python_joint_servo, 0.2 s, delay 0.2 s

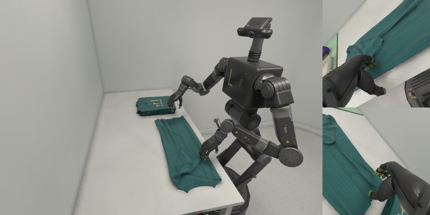R joints 10 36 -16 130 34 -86 17, 380 -204 164, 0 0 -100, 94 34 0, 54, tips 14 12 124, 21 81 125, 4 82 125, -12 82 122, -28 84 109. L joints -9 34 -31 132 5 -85 44, 266 175 41, -17 0 -98, -98 0 17, 80, tips 15 1 125, 21 -94 125, 4 -94 125, -13 -94 122, -27 -94 107. Torso joints 391. Base. Camera 704 867 784, -17 -86 -48, -98 19 0
right.servo_j([0.177, 0.634, -0.272, 2.274, 0.588, -1.510, 0.298])
right.gripper.move(0.054)
right.move_thumb(0.014, 0.012, 0.124)
right.move_index(0.021, 0.081, 0.125)
right.move_middle(0.004, 0.082, 0.125)
right.move_ring(-0.012, 0.082, 0.122)
right.move_little(-0.028, 0.084, 0.109)
left.servo_j([-0.161, 0.588, -0.540, 2.310, 0.082, -1.476, 0.766])
left.gripper.move(0.080)
left.move_thumb(0.015, 0.001, 0.125)
left.move_index(0.021, -0.094, 0.125)
left.move_middle(0.004, -0.094, 0.125)
left.move_ring(-0.013, -0.094, 0.122)
left.move_little(-0.027, -0.094, 0.107)
torso.move(0.391)
base.move(0.000, 0.000, 0.000)

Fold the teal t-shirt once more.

right.servo_j([0.190, 0.619, -0.307, 2.279, 0.594, -1.499, 0.272])
right.gripper.move(0.055)
right.move_thumb(0.015, 0.012, 0.124)
right.move_middle(0.004, 0.081, 0.125)
left.servo_j([-0.135, 0.646, -0.533, 2.357, 0.141, -1.467, 0.734])
left.gripper.move(0.075)
left.move_thumb(0.015, -0.003, 0.125)
left.move_index(0.021, -0.091, 0.125)
left.move_middle(0.004, -0.092, 0.125)
left.move_ring(-0.013, -0.093, 0.122)
left.move_little(-0.027, -0.095, 0.107)
